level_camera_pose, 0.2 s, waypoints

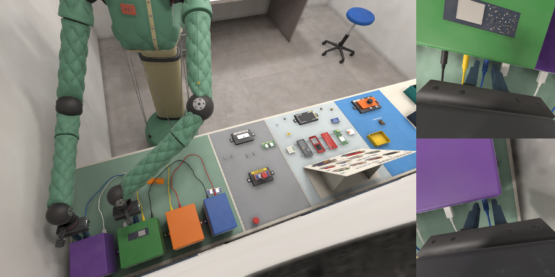R -520 1073 68, 11 93 -35, -95 -1 -31, 27. L -306 1072 139, 12 93 -36, -95 0 -31, 27. Base. Camera 1949, 4 87 49, 100 -5 0
R370768267511593465405499469027 L423768285512593464405500469027 B500500500

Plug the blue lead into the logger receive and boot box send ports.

hold
